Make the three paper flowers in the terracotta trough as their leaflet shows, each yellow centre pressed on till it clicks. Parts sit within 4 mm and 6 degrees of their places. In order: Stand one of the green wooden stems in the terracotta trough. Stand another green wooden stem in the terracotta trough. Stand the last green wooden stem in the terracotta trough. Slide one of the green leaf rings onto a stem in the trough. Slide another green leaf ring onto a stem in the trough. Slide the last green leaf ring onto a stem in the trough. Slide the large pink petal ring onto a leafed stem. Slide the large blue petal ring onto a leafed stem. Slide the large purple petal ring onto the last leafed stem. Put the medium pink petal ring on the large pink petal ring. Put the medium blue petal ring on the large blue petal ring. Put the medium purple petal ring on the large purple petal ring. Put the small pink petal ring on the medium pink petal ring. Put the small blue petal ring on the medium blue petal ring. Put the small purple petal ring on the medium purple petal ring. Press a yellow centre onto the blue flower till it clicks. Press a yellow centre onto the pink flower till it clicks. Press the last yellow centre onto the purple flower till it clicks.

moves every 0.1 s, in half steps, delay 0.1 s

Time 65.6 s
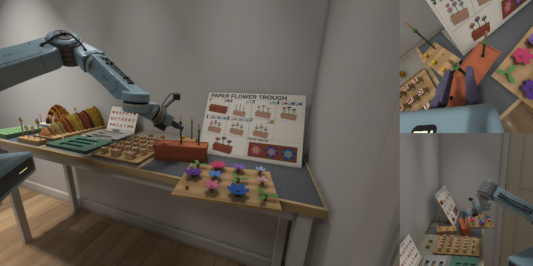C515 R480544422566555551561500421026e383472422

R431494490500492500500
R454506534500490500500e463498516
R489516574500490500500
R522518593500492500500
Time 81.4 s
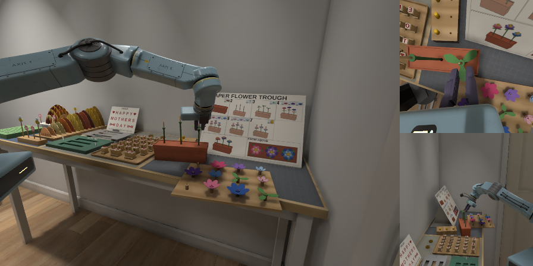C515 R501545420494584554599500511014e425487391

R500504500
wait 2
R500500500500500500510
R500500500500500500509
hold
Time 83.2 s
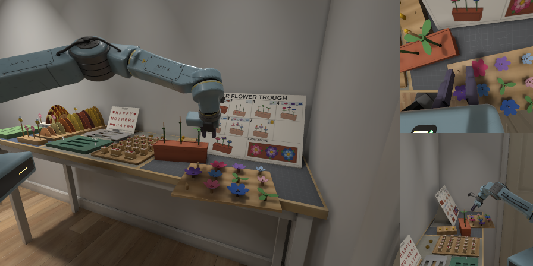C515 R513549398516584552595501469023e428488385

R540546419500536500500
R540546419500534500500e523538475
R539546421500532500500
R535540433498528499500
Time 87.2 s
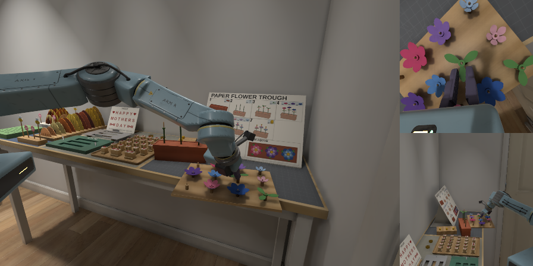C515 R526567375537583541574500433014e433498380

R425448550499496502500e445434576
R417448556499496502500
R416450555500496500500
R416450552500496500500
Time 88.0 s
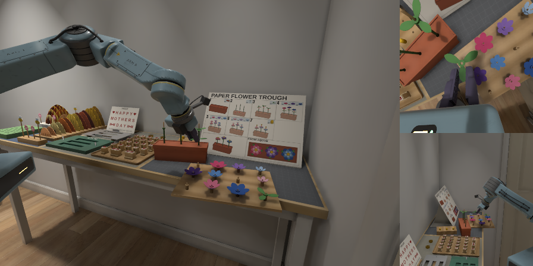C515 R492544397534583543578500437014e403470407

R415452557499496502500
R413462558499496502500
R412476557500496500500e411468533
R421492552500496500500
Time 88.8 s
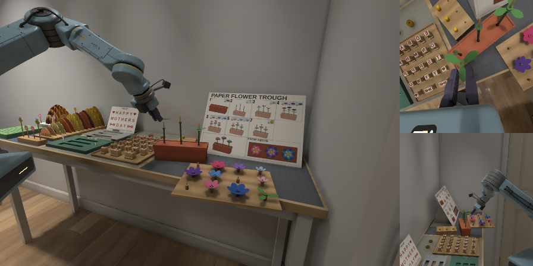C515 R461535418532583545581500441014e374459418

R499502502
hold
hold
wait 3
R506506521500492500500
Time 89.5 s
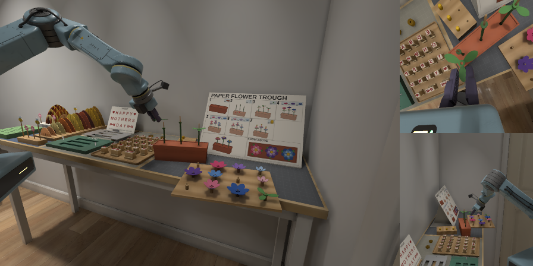C515 R460536418532583545581500441014e374459418

R512512539500486500500
R510512535500488500500
R505506519500494500500
R502506510
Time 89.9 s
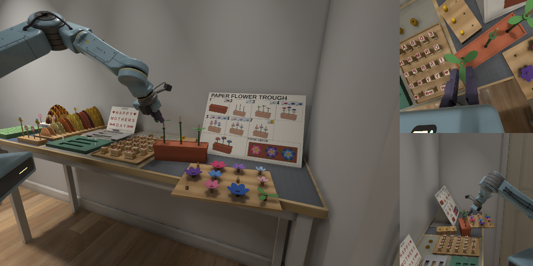C515 R462538424529584547585500448014e376461419

R502510504
R501514498
R500518497
R500520500
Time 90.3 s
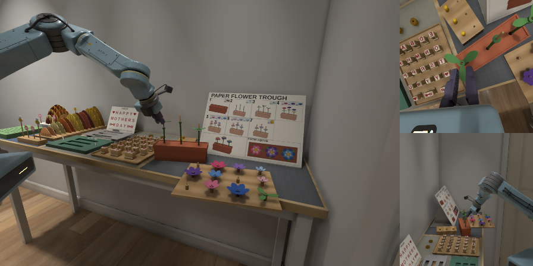C515 R462540425528584547585500448014e377463419

R500518500e504516508
R500516500
R500516500
R500510500
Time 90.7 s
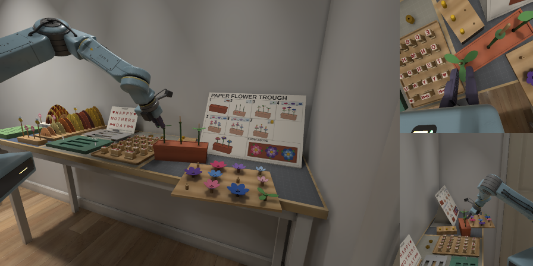C515 R462544425529584547585500448014e378466421

R500504500
hold
hold
R500500500500500500510
R500500500500500500509
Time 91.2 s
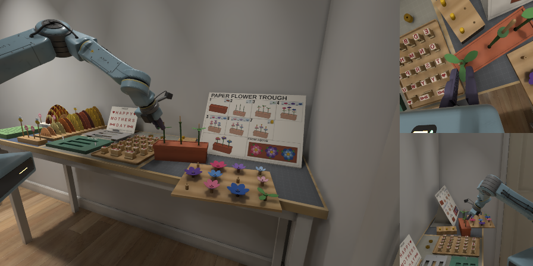C515 R462545425528584547585500448014e378466421

hold
hold
R501492498500502500500
R504476498500506500500
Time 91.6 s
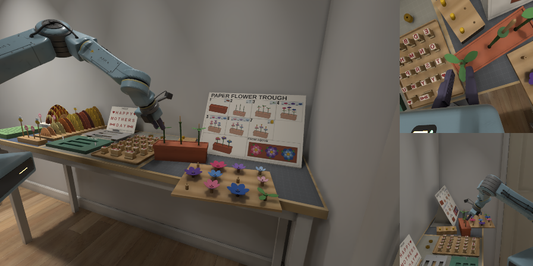C515 R462545425528584547585500448023e378466421

R512462492501514498500
R525456479501522498500
R540466463501528498500
R559488447500534497500e527512496
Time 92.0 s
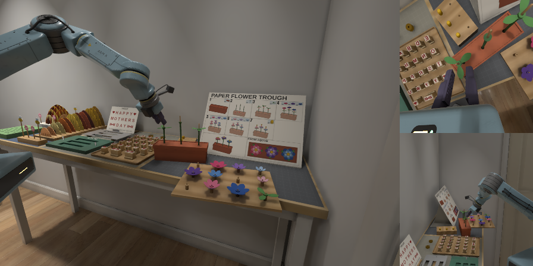C515 R466537422535583543578500437023e378462419

R573510436500534497500e547528497
R580522431503532497500e560536493
R579528426503532497500
R578532427501530496500
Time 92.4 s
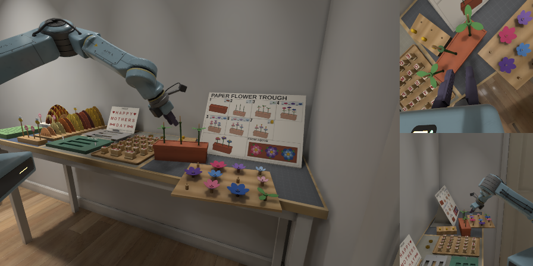C515 R482539407546582534560499420023e390469417

R577534429500530497500
R577536429501532498500
R578536427503532497500e563552477
R578534427501534496500e562556476
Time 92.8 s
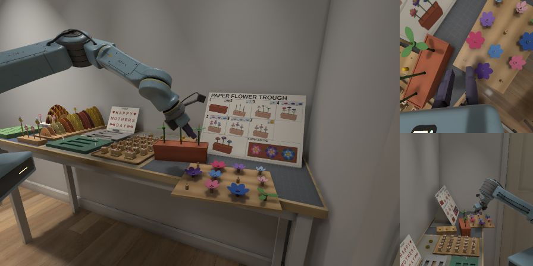C515 R499547392554581522539499408023e404479411

R577534429501534496500e558554470
R577534429501532496500e560556464
R577534429503532497500e559558460
R577534429503534497500
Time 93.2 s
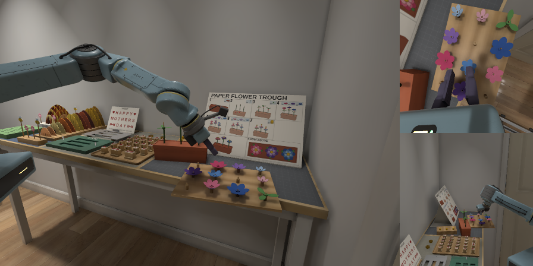C515 R516554376560580508515499401023e417491404

R577536429500534497500
R576534430500532497500
R565530440501528496500
R553524448501524496500
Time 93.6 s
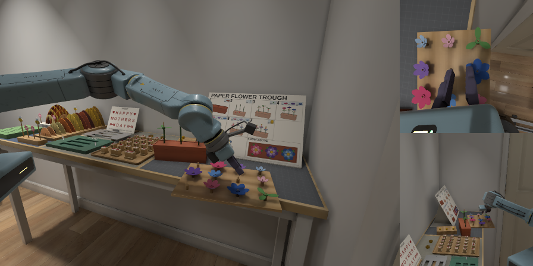C515 R532562360561579493490499400023e429505391

R535516467501514498500
R518506484501508498500
R507502495
hold
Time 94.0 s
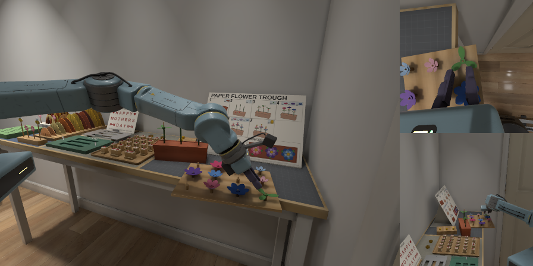C515 R539565354562578488480500402023e432509386

R501500498
hold
hold
hold
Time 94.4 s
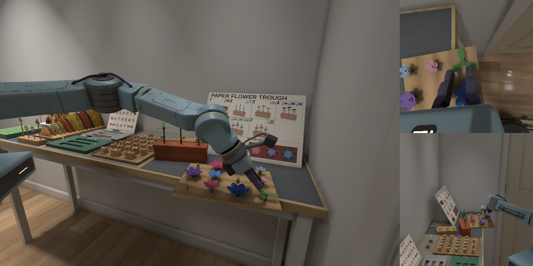C515 R539565354562578488480500402023e432509386

R515506497500500500504
R532512493
R541518487
R540516489
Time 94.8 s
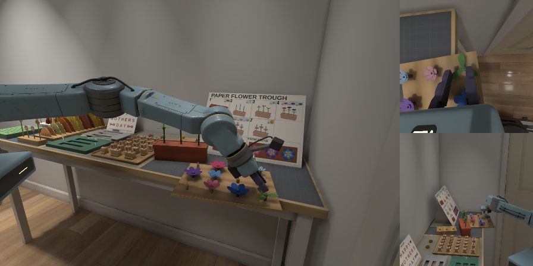C515 R545567352562578487480500402027e436514378

R531524494
R518528497
R510520503
R506508505
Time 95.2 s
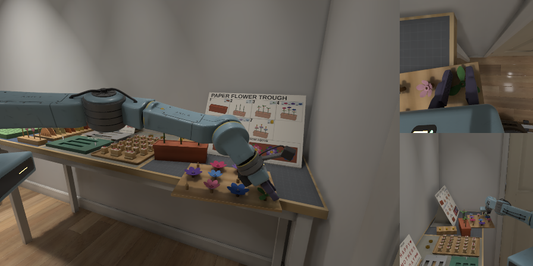C515 R550572351561578487480500402027e439521370

R502500504
hold
hold
R500500503500500500486
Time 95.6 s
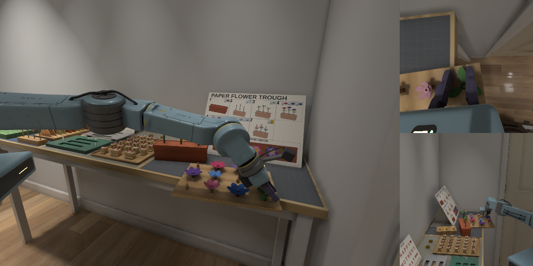C515 R550572352562578487480500402027e439521369

hold
R500500500
hold
R500500500500500500497
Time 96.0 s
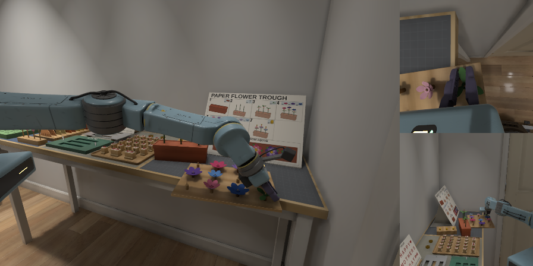C515 R550572352562578487480500402014e439521369

R500500500
hold
R500500500500500500496
R500500500500500500508
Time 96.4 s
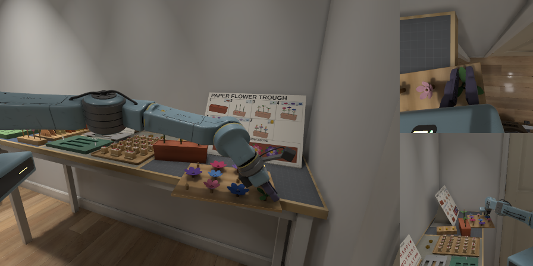C515 R550572352562578487480500402014e439521369

hold
hold
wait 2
R500488500
R497476503
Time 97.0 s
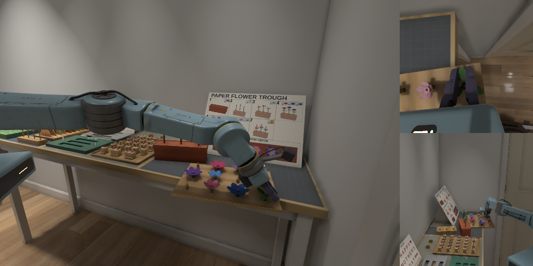C515 R550571352562578487480500402014e439520370

R486464514500496500500
R470460527500494500500
R449458543500492500500
R433462553499492502500
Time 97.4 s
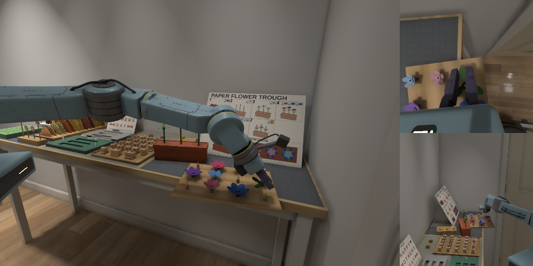C515 R544563357562577490484500401014e434510382

R425462560499492502500e441444597
R424460561499490502500
R422458563499490502500
R421456565500490500500
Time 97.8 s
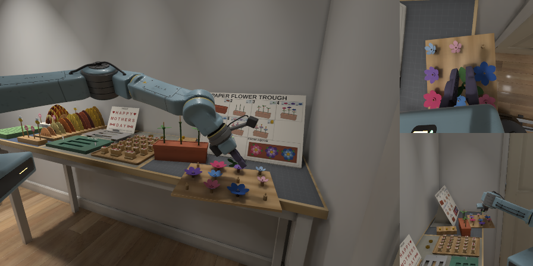C515 R527554371563578494492500400014e421497401

R420458566500490500500
R421460565499490502500
R423458566499490502500e423454553
R423456566500490500500e421458549
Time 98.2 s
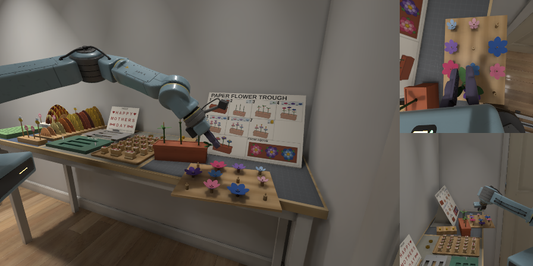C515 R510545385563578500500500400014e405485414

R421456565500490500500e418458544
R421458565500490500500
R423458566499490502500
R424458567499492502500
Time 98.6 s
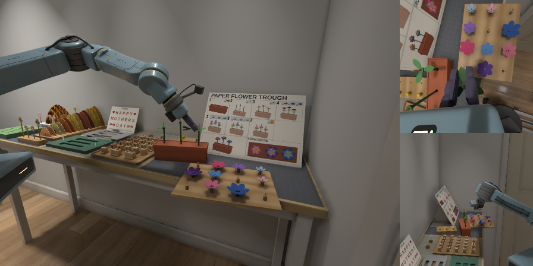C515 R492536400563578505507500400014e386476422

R429462574500492500500e416474527
R435470582500490500500e423484525
R450480580500490500500e438492519
R465486574500490500500e455498514
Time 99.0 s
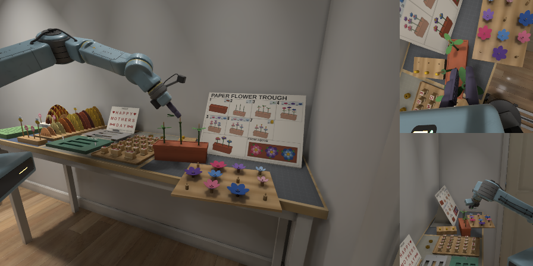C515 R478530416562578509514500401014e370471428

R480494553
R490498528500498500500
R498500512
hold
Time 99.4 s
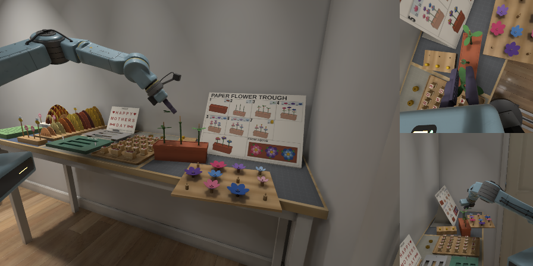C515 R476529424562578511517500401014e366472429

hold
R500500500
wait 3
R520506504
R541510507500502500500
R548512508500504500500
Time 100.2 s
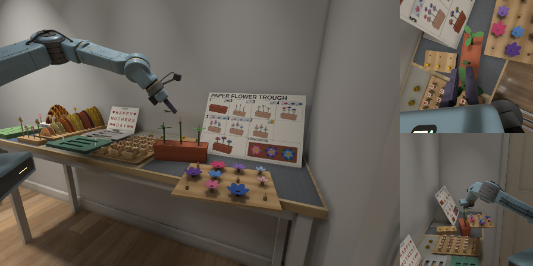C515 R479529425562578510517500401014e370474429

R539508509500504500500
R526506506
R516504503
R504504501
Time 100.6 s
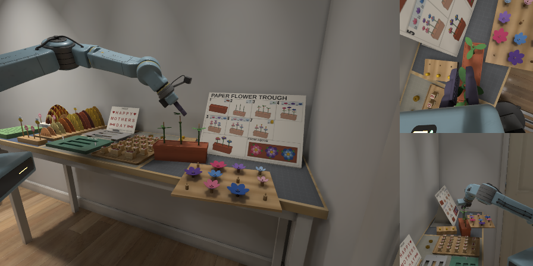C515 R486531426562578509514500401014e375477429

R500510500
R500516500
R500518500
R500518500
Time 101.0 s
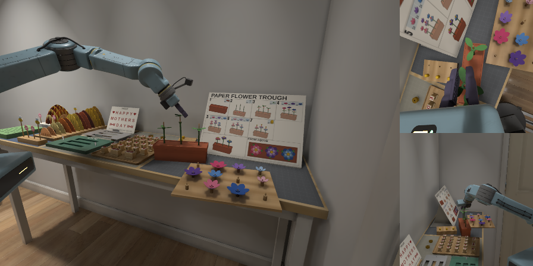C515 R486534426562578509515500401014e376479429

R500518500
R500518500
R500516500
R500510500
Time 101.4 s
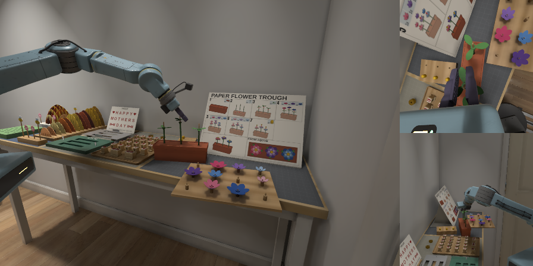C515 R486537426562578509515500401014e376480429

hold
hold
hold
R500500500502500501510
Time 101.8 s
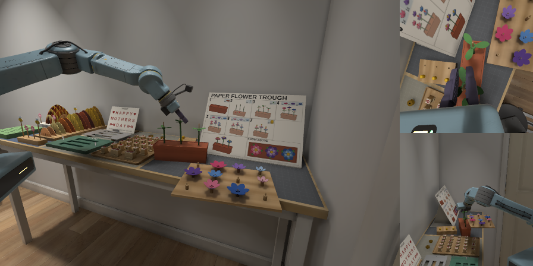C515 R487538426562578509515500401014e376481430

R500500500502500501509e497506503
Re497508503
hold
R500494497
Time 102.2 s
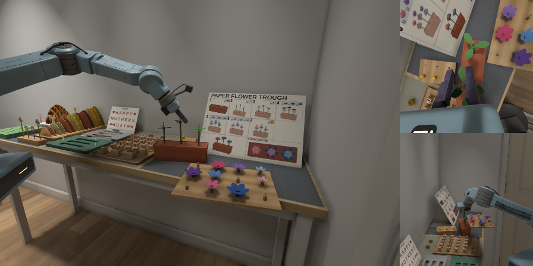C515 R486538426562578509515500401023e376481430

R501484496
R501468496
R501452498
R500456500
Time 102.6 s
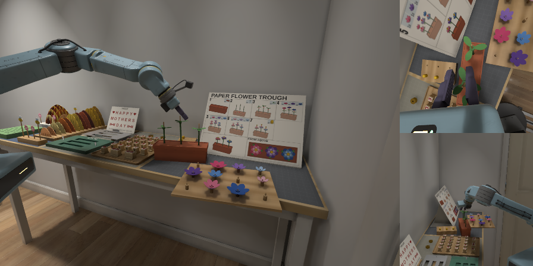C515 R487532425562578509515500401023e376478428

R500478500
R500496500
hold
hold
R513500477500500500540
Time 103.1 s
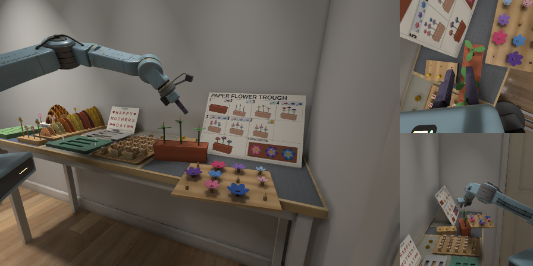C515 R487529425562578509515500401023e376476428

R527500452499498502540
R538500428499496502540
R545500418499496502532
R550504411499494504500e567492459
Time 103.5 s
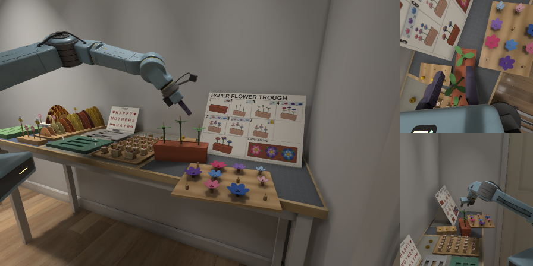C515 R493529414561579510516500401057e385473422

R551510413499494504500
R553530420499494504500
R553550432499494504500
R551570454499494504500
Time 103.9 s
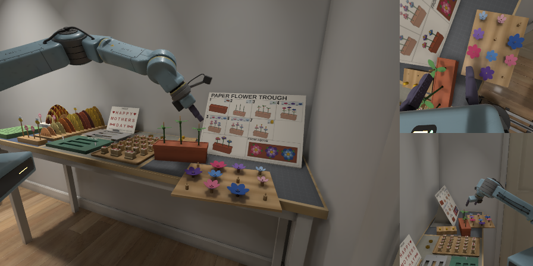C515 R504534396558581512521500402068e401475412

R544584472499494504500
R538592485499494504500e554564482
R535590492500496503500e545568486
R528576497500496503500
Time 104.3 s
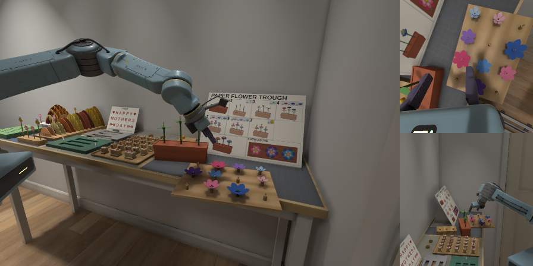C515 R513552390554583514525500403068e413488407

R521556497
R513532497500498500500
R504514498
R500502500
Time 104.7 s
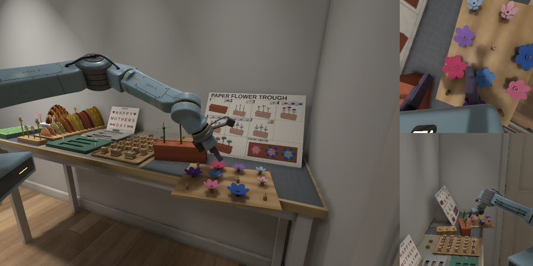C515 R517563390553583515527500404068e417494405

hold
hold
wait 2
R509514502
R515528504502500501500
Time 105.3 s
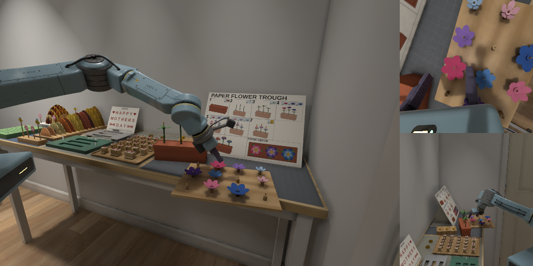C515 R517563390553583515527500404068e417495405

R512538502
R506532502
R502520504500498500500
R499508504
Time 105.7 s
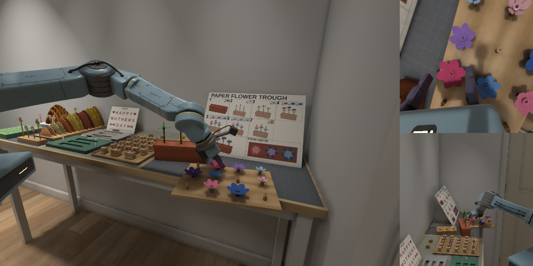C515 R520570390553584515527500404068e420500404

R499500504500500500500
hold
R500500500
hold
